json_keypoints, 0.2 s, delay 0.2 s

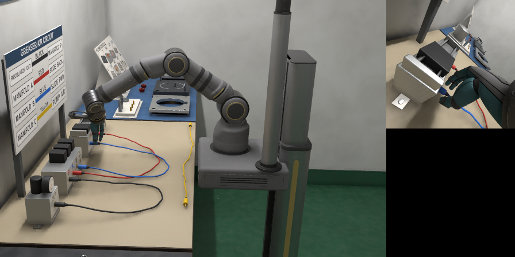R 562 -39 880, 8 0 -100, -9 -100 -1, 26, tips 12 20 105, 21 59 105, 5 59 105. Base. Camera 195 1597 1558, 0 -94 -35, -100 -1 3
{"arm": {"points": [552.4, -38.9, 999.9, 564.0, -16.0, 880.4, 559.6, -62.2, 880.1], "thumb": [12.2, 19.9, 104.7], "index": [20.5, 59.1, 105.4], "middle": [5.5, 58.8, 105.2]}, "base": [0.0, 0.0, 0.000]}

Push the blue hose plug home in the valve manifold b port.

{"arm": {"points": [493.5, -23.8, 1044.9, 504.4, 4.4, 926.4, 500.9, -41.8, 924.2], "thumb": [12.1, 20.0, 104.7], "index": [20.7, 59.9, 105.0], "middle": [5.6, 58.9, 105.2]}, "base": [0.1, 0.1, 0.000]}
